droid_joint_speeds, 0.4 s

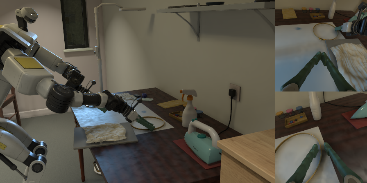R joints 80 46 -68 84 -17 -42 -92, 787 -382 761, 77 -7 -64, -9 -100 0, 22. L joints 85 -3 -84 94 -33 -80 -75, 563 -170 824, 72 -26 -64, -34 -94 0, 0. Torso joints 375. Camera 334 -1779 1379, 25 93 -27, 96 -27 -3

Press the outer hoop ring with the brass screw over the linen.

[0.00, 0.00, 0.00, -0.01, 0.01, 0.01, -0.01, 0.82, 0.00, 0.00, 0.00, 0.00, 0.00, 0.00, 0.00, 1.00, 0.000]
